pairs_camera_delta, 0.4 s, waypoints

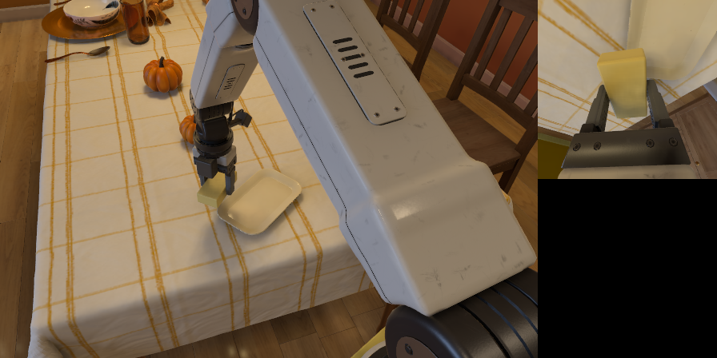R -100 10 822, -2 72 69, 92 28 -26, 44. Camera 658, 2 -72 -69

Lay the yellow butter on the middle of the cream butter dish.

position x=+78 y=+1 z=+32 rotation rx=-0.3 ry=+10.1 rz=+9.2 grip=-2
